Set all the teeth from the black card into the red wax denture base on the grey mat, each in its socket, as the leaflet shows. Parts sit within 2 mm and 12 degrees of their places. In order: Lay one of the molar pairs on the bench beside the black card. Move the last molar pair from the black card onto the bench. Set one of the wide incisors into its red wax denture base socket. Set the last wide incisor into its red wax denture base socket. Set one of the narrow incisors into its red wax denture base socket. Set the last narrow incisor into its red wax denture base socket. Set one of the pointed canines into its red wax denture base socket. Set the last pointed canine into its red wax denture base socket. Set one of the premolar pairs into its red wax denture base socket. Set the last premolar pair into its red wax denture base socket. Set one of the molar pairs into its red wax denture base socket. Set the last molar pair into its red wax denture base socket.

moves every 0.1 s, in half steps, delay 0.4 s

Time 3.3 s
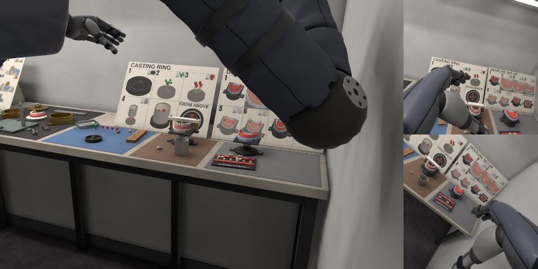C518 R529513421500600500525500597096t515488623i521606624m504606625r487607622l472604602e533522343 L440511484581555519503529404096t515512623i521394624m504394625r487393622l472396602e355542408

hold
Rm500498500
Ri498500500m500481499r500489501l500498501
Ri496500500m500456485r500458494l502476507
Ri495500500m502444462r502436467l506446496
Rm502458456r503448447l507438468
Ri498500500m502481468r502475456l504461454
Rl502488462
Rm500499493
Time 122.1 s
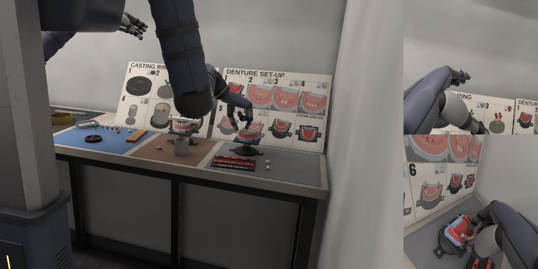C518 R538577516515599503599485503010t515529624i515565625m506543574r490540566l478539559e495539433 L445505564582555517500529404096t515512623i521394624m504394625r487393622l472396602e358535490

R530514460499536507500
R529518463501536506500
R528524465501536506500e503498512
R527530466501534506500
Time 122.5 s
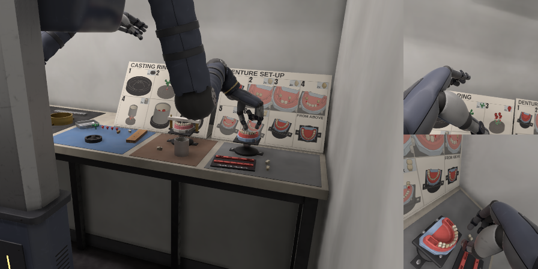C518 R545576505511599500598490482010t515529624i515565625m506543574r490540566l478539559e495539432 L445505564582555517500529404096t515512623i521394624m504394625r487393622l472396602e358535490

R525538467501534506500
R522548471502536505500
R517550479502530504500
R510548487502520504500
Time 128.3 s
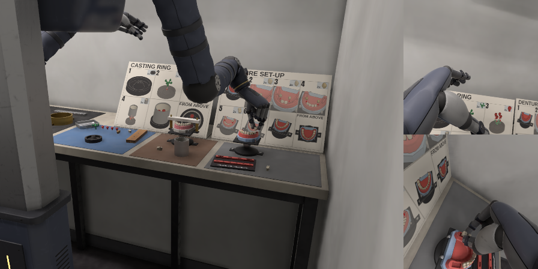C518 R550578517500600500589500454000t515537624i516556626m506545564r490541558l478541552e499534453 L445505564582555517500529404096t515512623i521394624m504394625r487393622l472396602e358535490

R500508500
R500508500
R500506500
R500506500
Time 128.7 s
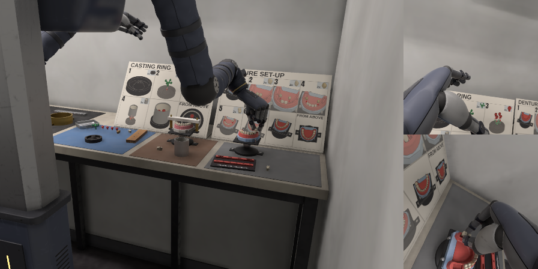C518 R550580517506600503588496453000t515537624i516556626m506545564r490541558l478541552e498535451 L445505564582555517500529404096t515512623i521394624m504394625r487393622l472396602e358535490

hold
R500500500
hold
hold
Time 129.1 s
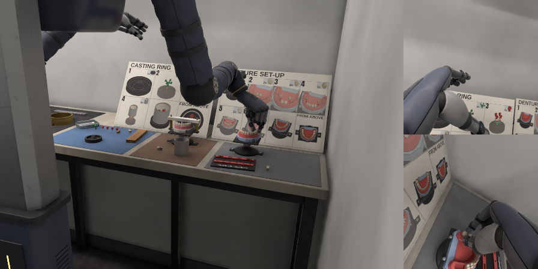C518 R550582517506600503588496453000t515537624i516556626m506545564r490541558l478541552e498535451 L445505564582555517500529404096t515512623i521394624m504394625r487393622l472396602e358535490

Rt500504499i501496499
Rt501500500i500500501
Rt500498500i500501500
Rt500497500i500502499
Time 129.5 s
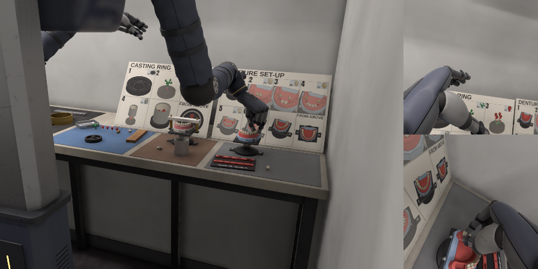C518 R550582517506600503588496453000t515537624i516556626m506545564r490541558l478541552e498535451 L445505564582555517500529404096t515512623i521394624m504394625r487393622l472396602e358535490

Rt500496500i500503499
Rt500493500i499510498m500500503r500500502l500500502
Ri499509499m500500502r500500503l500499504
Rt500497500i499505500m500499507r500500504l500499503
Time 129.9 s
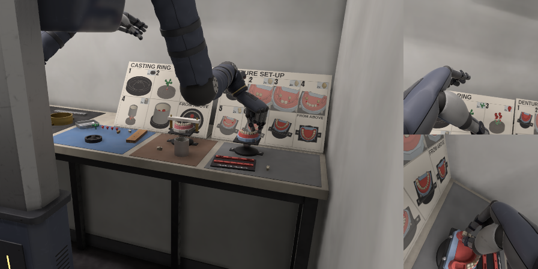C518 R550582517506600503588496453001t515535625i516557627m506545564r490541558l478541552e498535451 L445505564582555517500529404096t515512623i521394624m504394625r487393622l472396602e358535490

Rt500499500r500500504l501498504
Ri500499500m500501504
Rm500500502l501499503
Rm500500502r500500502
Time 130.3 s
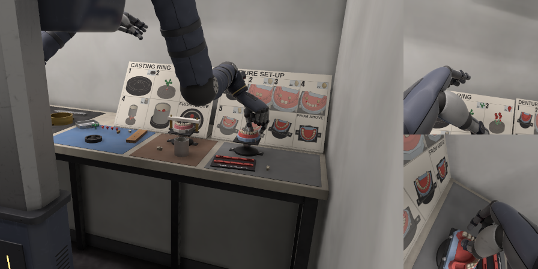C518 R550582517506600503588496453011t515529625i515566625m506544567r490541561l478541555e498535451 L445505564582555517500529404096t515512623i521394624m504394625r487393622l472396602e358535490

R500494500m500500502
R500482500m500500502l500500501
R501474487r500499501
R502472466
R506482438498500501500
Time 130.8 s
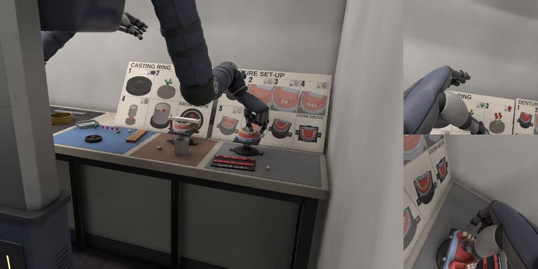C518 R550582517506600503588496453011t515529625i515565625m507544572r490541564l479539559e498535451 L445505564582555517500529404096t515512623i521394624m504394625r487393622l472396602e358535490

R509494413497500503500
R512512398498498505500
R511528397498498505500e502506405
R510546408498498505500
